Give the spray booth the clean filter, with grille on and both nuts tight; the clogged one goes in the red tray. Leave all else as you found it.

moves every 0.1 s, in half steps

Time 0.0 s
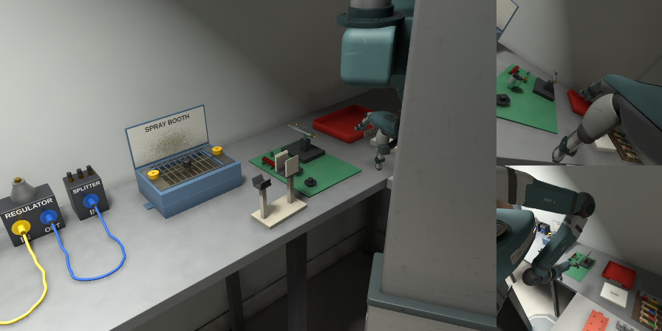C530 R565619473483588544479453586096t515488623i521606624m504606625e566523486

hold
Rm500498500
Ri498500500m500481499
Ri496500500m500456485
Ri495500500m501444462
Ri496500500m502457456
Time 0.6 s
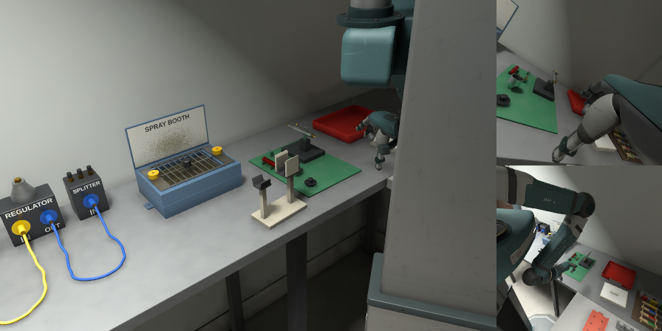C530 R565619473483588544479453586077t515488623i517605624m505554602e566523486

Rm502480467
hold
Rm501498493
Rt500501501i500498501m500500495
R488498504498496502500t500511501i500483501m500500496
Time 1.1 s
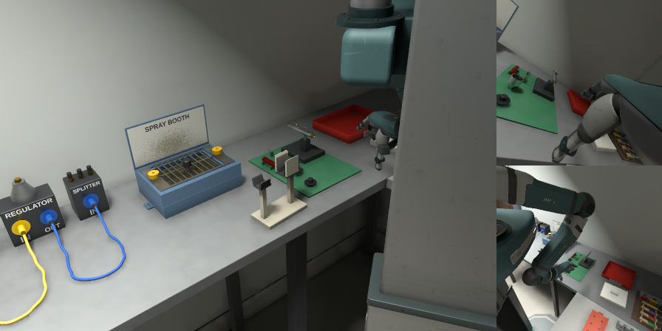C530 R565619473483588544479453586071t515488623i516604624m506544575e566523486

R470492509494492504500t500512501i500484501
R448488514490488506500t500513501i500487500
R427484520488484508500t500509501i500489500
R411484525486482510500i499487500
R405486527484484509500t500503498
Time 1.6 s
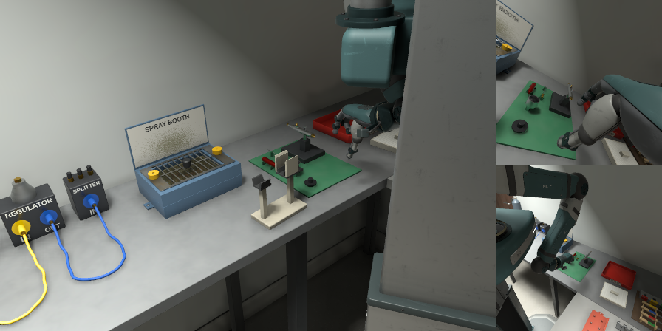C530 R547616478472591532470460587043t515504625i515580625m506544574e552509483

R403490527482486507500t500507499i500495500
R403494525482488505500t500510500i500498500
R403496525482490505500t500511500
R403498525482492505500t500502500i500495500
R403498525482494503500t500509499i501487498m500500498
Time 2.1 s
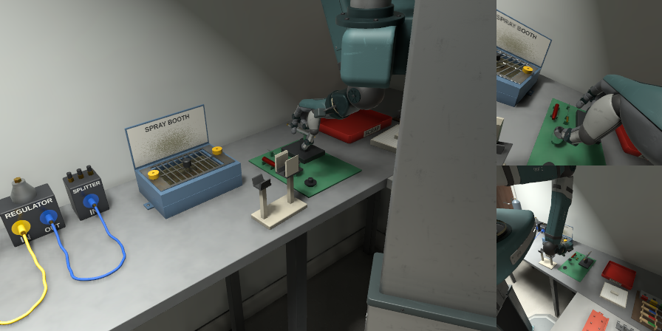C530 R521615484465593513464473589030t515514625i515574625m506544574e539491474

R401500527482494503500t500502500i500498500m499500500
R401500527482496503500t500503500i500504500m500500501
R403502525482498501500m500500501
R403504525482498501500
R403508525482500501500i500502500
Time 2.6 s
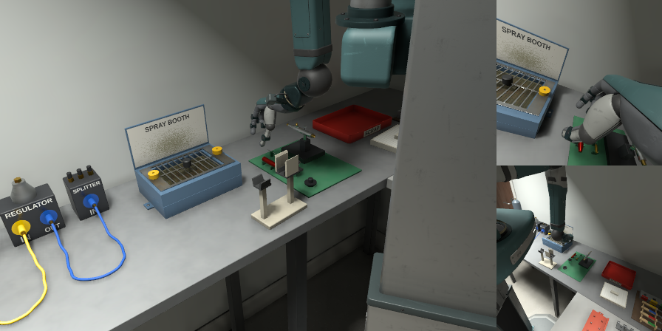C530 R497616490463593498462486591027t515517624i515576625m506544574e531484466

R405512525484502499500
R409516525484502499500
R423514520486502500500
R439510516490502500500
R464508509494502500500
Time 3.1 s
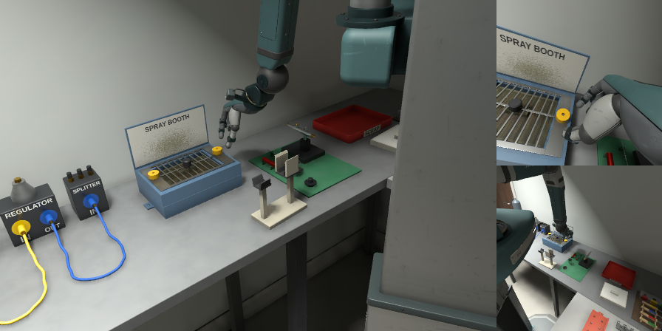C530 R474620496463592486463500593028t515517624i515576625m506544574e526488461

R486504504
hold
hold
hold
hold
R494512502
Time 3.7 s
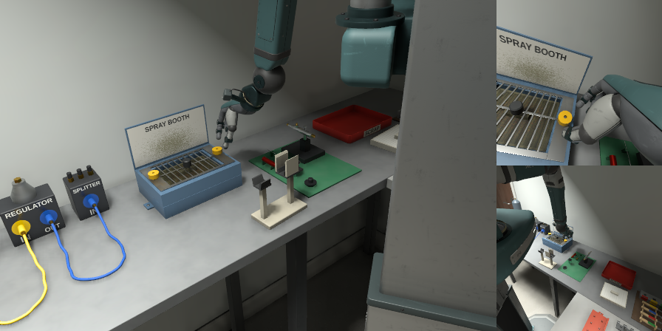C530 R473620496463592485463500593028t515517624i515576625m506544574e526489461

R486526502500498500500
R482532497
R484528491502496500500
R493516474502492498500
R501504460502488494500
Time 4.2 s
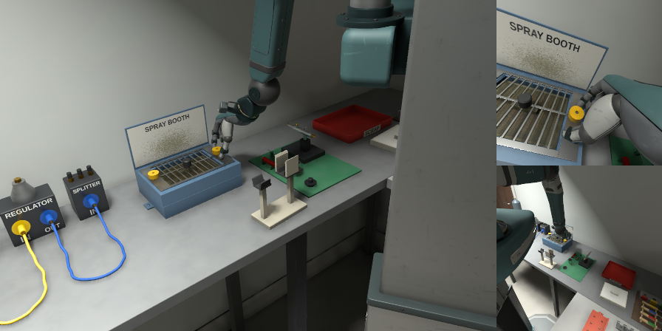C530 R470627493464592485460500592028t515517624i515576625m506544574e524495460

R499498462504486492500
R497498468504486492500
R501500466504486492500i501492500
R505500470504486492500i500490500
R484498497504490492500i500489500
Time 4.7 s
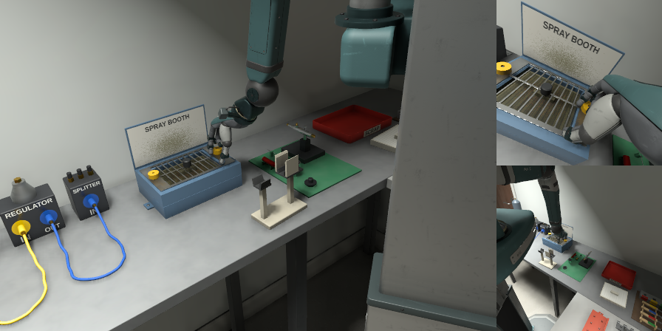C530 R470627485474595484447499585029t515517624i516578626m506544574e521493457

R467498531502492492500i499490499
R497500544504498492500i500497500
R539500535504502494500i500502500
R536498509504496494500i500504500
R511498482504488494500
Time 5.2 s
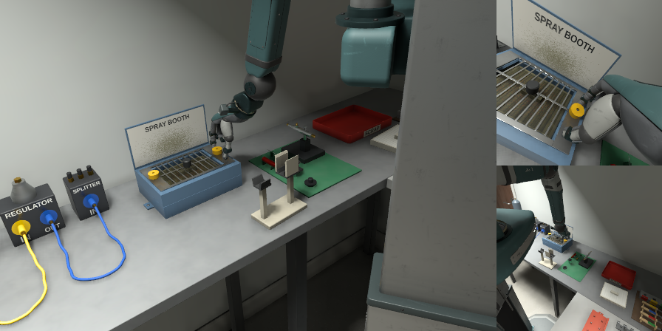C530 R471626492480597487444500583029t515517625i515580626m506543574e523493459

R497500472504486494500
R497500470504486494500i500494500
R507500468504486494500i501491500
R511500470504488494500i501489500
R486500494504488494500i500487499
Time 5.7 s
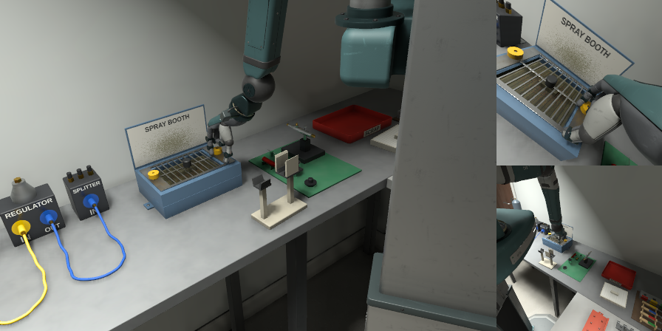C530 R471627486486598489435499576030t515517624i516581626m506543574e521491456

R461498523504490494500i500490499
R483500543504496494500i500498500
R521500547504502494500i500503501
R527498531i500504501
R514498510
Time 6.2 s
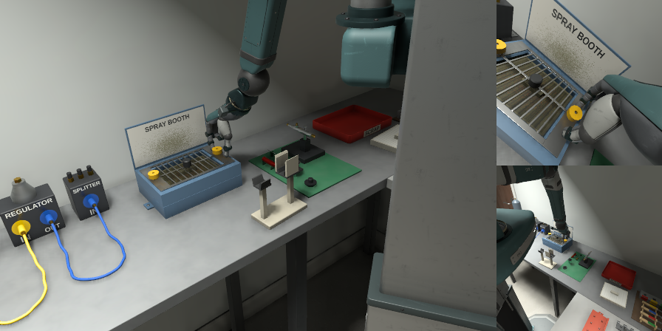C530 R471626494491599492433500574027t515517625i516575626m506543574e523493459

hold
hold
R501500484500496500500
R501498466500494500500
R503498462500494500500
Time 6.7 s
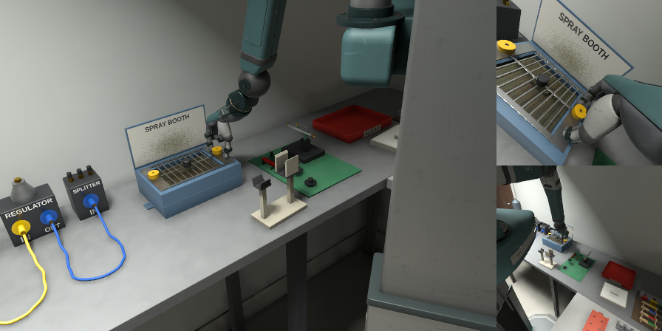C530 R471626490491599492431500572030t515517625i515581626m506543574e523492458

R509500466i500496499
R519500475
R529500483i500492499
R532500493500502500500i499491499
R534500507500506500500i498492499
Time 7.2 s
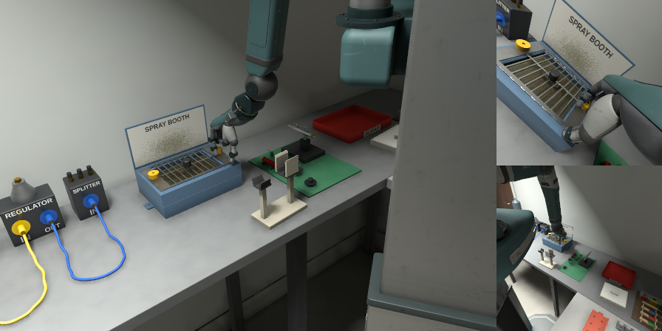C530 R475626485491599492430500572027t515517624i517574625m506543574e522490456

R529500521500508500500i498495499
R519502529i498500500
R505502530500506500500i498503500
R493500528i498504501
R483500525i499506501
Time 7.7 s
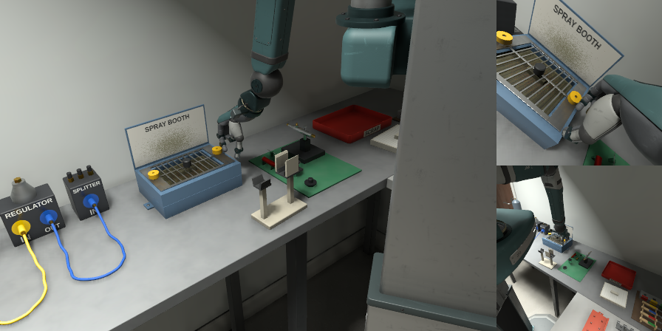C530 R478626491491599492434500575024t515517625i514570624m506543574e524490460

R475500519i499508501
R470500507500498500500i500508501
R468498493500496500500i500508501
R473500479500494500500i501505500
R481500471500494500500
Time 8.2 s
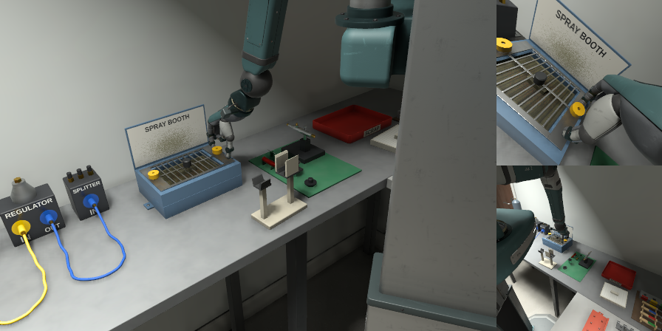C530 R471626491491599492432500573030t515517624i513583625m506543574e523492459

R495500470500494500500i502498500
R507500470i502495500
R519500475i501492500
R525500483i501490500
R532500493500502500500i500489500
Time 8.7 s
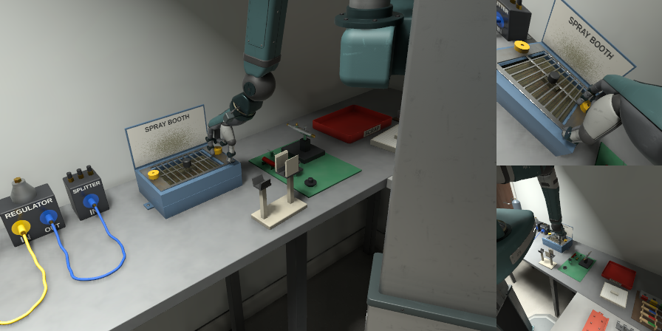C530 R473626485491599492430499571030t515517624i518581626m506543574e522490456

R534500505500504500500i499489499
R529500521498508500500i498493499
R519502531498508500500
R505502530i498502500
R493502528500504500500i497505501
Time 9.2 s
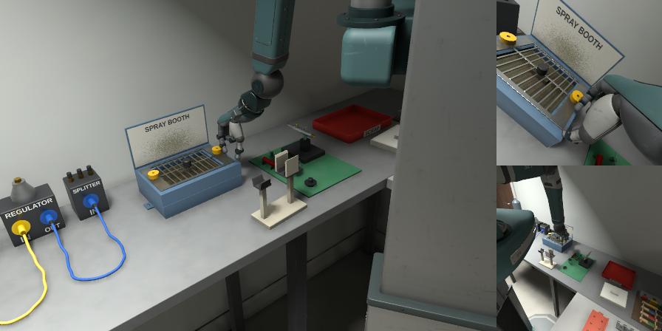C530 R478626490491599492433500575023t515517625i516567624m506543574e524490459

R483500525500502500500i497508501
R475500519i498511501
R470500509500498500500i499512501
R468500495500496500500i499511501
R471500479500494500500
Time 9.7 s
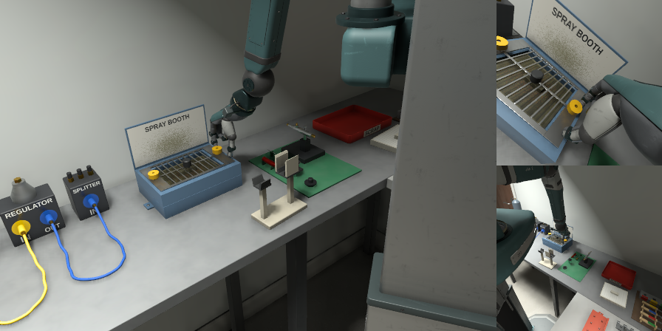C530 R472626493491599492433500574030t515517625i513581625m506543574e524492459

R481500471500494500500i501502500
R497500472500494500500i502498500
R509500474i502496500
R519500477i502493500
R525500483i501491500
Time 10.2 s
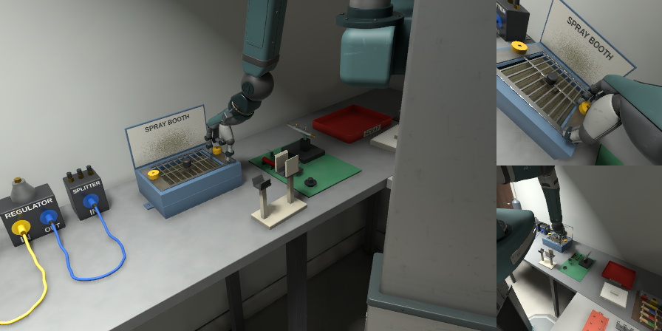C530 R472626486491599492430499572032t515517624i517586626m506543574e522491456

R532500493500502500500i500488499
R534500505500504500500i499487499
R531500521498508500500i498491499
R521500533498508500500i498497500
R507502534500506500500i497502500
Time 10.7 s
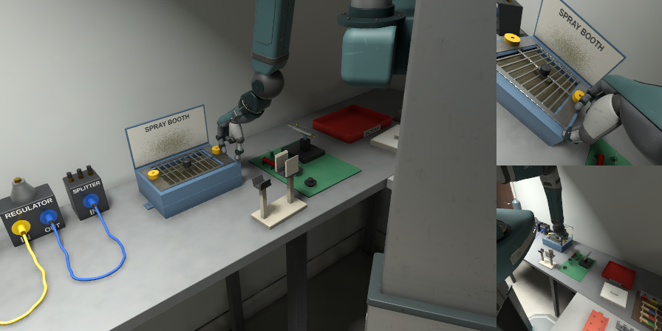C530 R478626488491599492433500574024t515517624i517568624m506543574e524490459

R493502530500504500500i497505501
R483502523i497508501
R475500519i498510501
R470500509500498500500i499511501
R466500499500496500500i499511501
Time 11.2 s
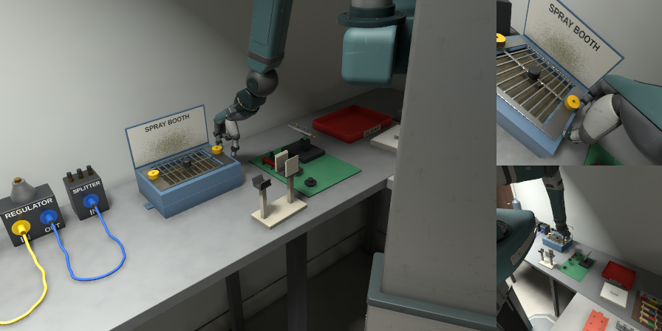C530 R474626494490599492434500575027t515517625i514576625m506543574e524492460

R472500491i500509501
R488500492i501503500
R498498496500498500500i501500500
R502498500i501497500
Ri501495500
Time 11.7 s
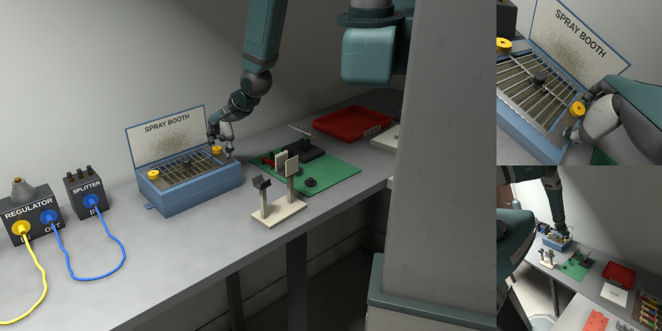C530 R472626492491599492432500574030t515517624i514581626m506543574e523492459

R498500498i501494500
R494500490500498500500i501494499
R495500478500496500500i501494499
R499500472500496500500
R509500470500496500500i501492499
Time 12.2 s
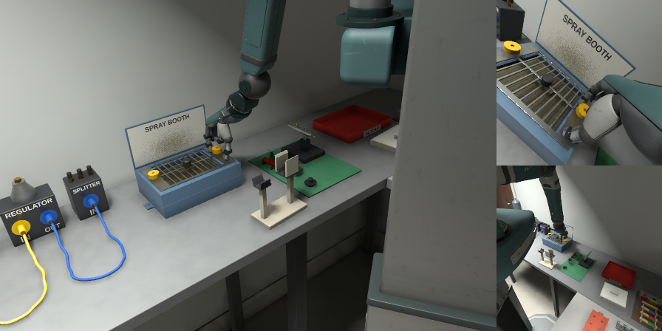C530 R471626489491599492431500572030t515517624i515581625m506543574e522492457

R521500475i501491499
R529500481i500490499
R532500495500504500500i499490499
R532498509500506500500
R523500519500506500500i499499501
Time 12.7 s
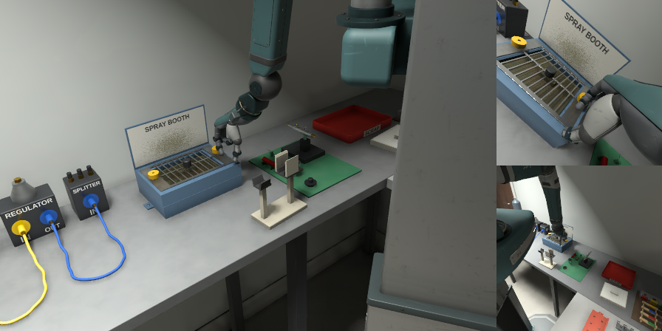C530 R477626487491599492432500573025t515517624i516570624m506543574e523490457

R513500522500506500500i499501501
R503500526i499504501
R495500528500504500500i499505501
R483500523i500507501
R476500515i500506500
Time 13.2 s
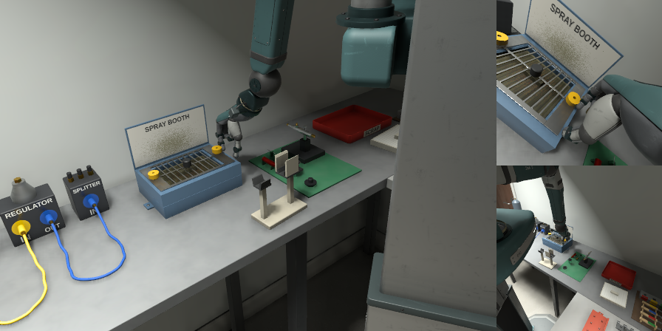C530 R476626493490599492434500575027t515517625i514575626m506543574e524491460

R470500505500496500500i501505500
R472500491500494498500
R479500481500494500500
R487500476500494500500i501497500
R499500472i501495500
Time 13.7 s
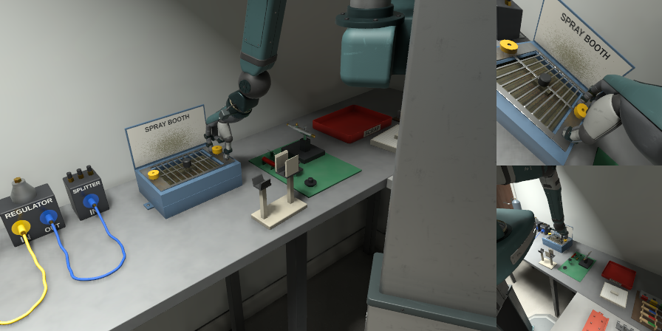C530 R471627490491599492431500572030t515517624i515581626m506543574e522492458

R509498472500496500500
R519500477i500494499
R526500485500500500500i499494499
R530500497500504500500i498495499
R530500509500506500500
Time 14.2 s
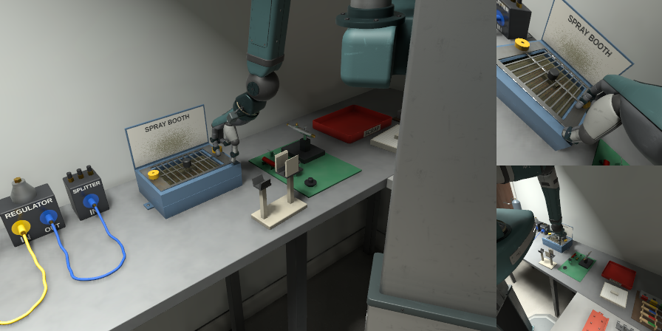C530 R476626485491599492431500572025t515517624i516572625m506543574e522490457

R523500519500506500500
R515500526500506500500i499503501
R503500528500506500500i499504501
R493500528i499505501
R481500523i499506500
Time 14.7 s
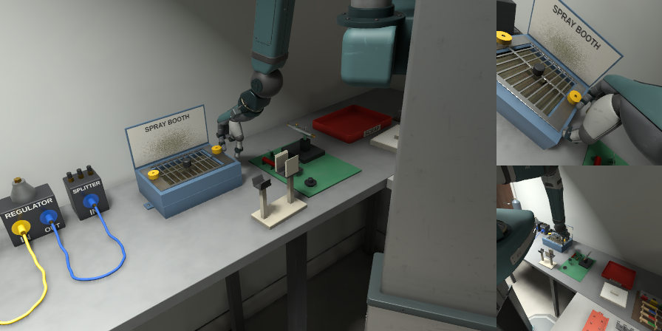C530 R478626492491599492434500575026t515517625i514574625m506543574e524490460

R476502515
R472500505500498500500i501503500
R472498497t500501500i501500500
R476498505496508506500t500508499i502492500m500500499
R480500515492518512500t501517497i503482498m500500497
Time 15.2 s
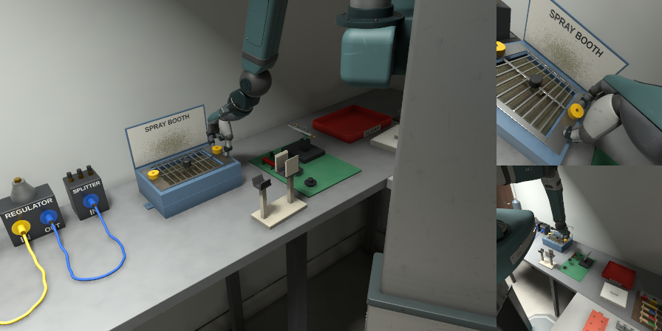C530 R470626494488599490436500577023t515521624i515575625m506543574e523493459

R490500514490522514500t501525494i503475494
R498498508489524516500t500496501i500501501m500500501
R504498502489524516500t499490502i498508502
R504498500489522516500t499489502i498510502
R506500500491522518500t499494500i499504500
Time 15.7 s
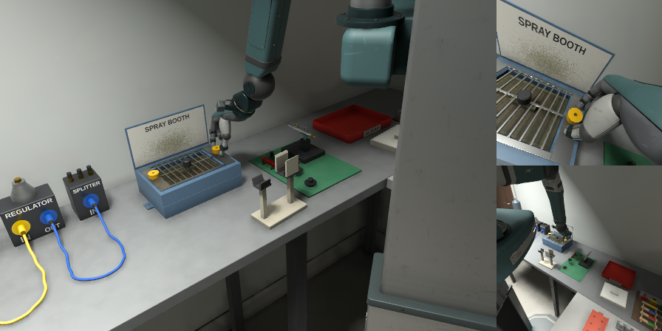C530 R469626495473595485452500588022t515521625i515573626m506543574e524494460

R506502502491522520500t500499500
R506502500491522520500i500499500
R504500498493520520500
R502500500496512512500
R502500500
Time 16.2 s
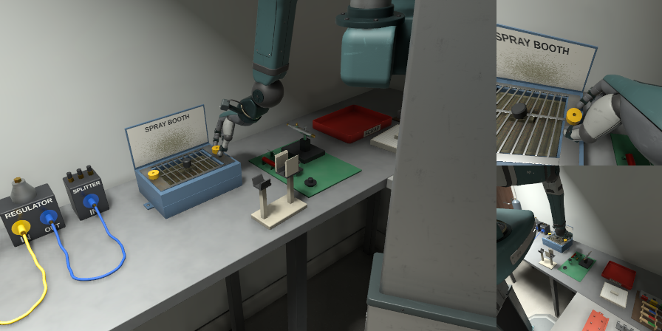C530 R470626495456588485468500595024t515520625i515574626m506543574e524497461

hold
hold
Rt500506500i500492500
hold
Ri500492500
R500500500t500505500i501492500
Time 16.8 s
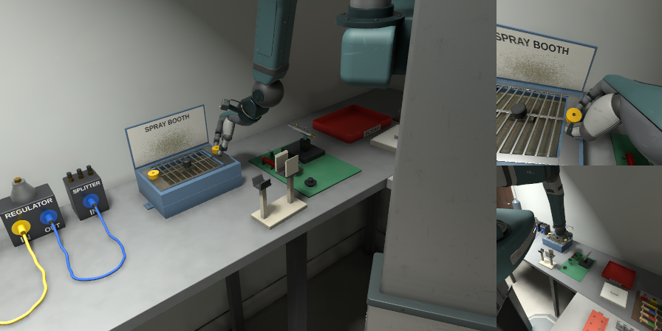C530 R470626495456588485468500595016t515525625i515568626m506543574e524496461

Rt500505500i501492500
Rt500501500i500496499
Rt501505499i501493498
Rt501509497i501489496m500500497
Rt501510497
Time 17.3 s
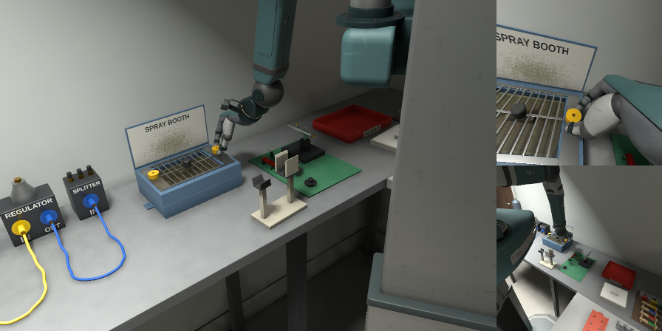C530 R470626495456589485468500595013t515526625i515564626m506544574e524496461

R500496498502496496500i502489497m500500497
R498494498504492492500m500500497
R498492500504490490500m500500497
R498492500502490490500m500500497
R500496500502494494500
